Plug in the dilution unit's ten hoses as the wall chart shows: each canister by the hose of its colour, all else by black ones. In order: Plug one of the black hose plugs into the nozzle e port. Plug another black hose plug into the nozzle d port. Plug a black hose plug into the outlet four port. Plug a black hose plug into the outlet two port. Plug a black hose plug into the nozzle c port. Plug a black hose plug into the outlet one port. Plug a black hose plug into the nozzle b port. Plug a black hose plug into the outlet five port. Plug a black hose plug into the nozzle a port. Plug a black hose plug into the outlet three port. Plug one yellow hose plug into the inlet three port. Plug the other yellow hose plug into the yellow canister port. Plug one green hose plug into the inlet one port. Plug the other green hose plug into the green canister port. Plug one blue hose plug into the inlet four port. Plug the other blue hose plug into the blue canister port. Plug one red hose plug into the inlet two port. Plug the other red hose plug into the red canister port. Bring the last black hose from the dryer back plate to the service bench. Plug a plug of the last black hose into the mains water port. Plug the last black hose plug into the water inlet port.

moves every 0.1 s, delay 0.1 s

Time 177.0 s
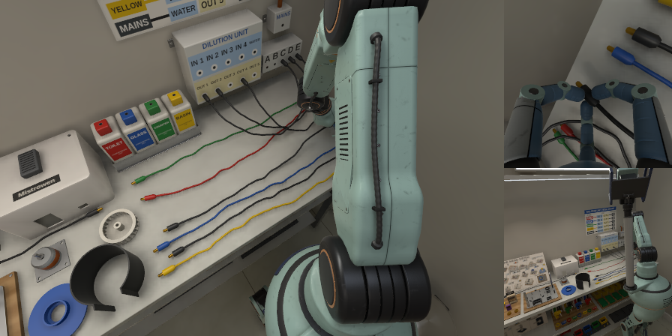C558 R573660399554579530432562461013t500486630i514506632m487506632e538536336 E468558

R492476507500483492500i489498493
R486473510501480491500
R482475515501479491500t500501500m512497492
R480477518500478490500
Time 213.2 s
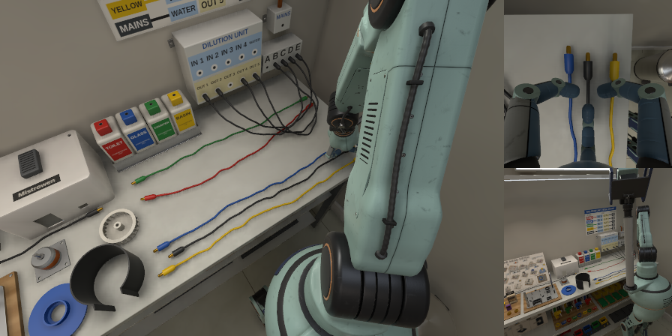C558 R577662373534591522508521402027t500479633i519511632m481511633e546525326 E468558

R514505520
R516510521
R514513519
R508514512500499499500
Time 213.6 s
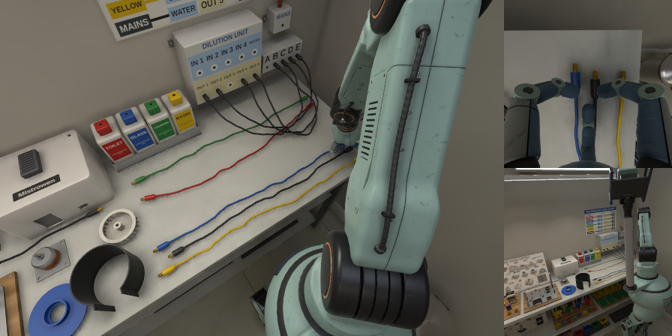C558 R582665380534591522508520402027t500479633i519511632m481511633e549529329 E468558

R502512504
R499507503
R497503504i500500501
R494502508
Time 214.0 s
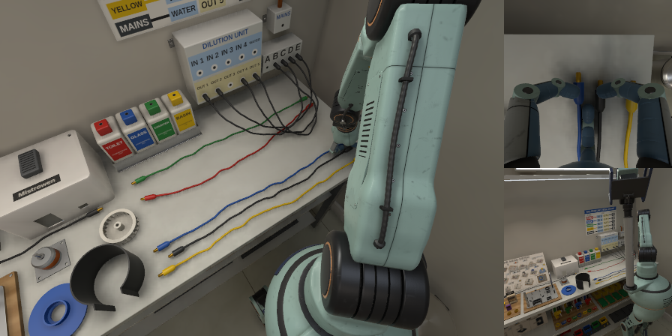C558 R583669383535591522508520402027t500479632i519511632m482511633e551533334 E468558

R492502512
R491502514
R491501515m497499501
R491501516
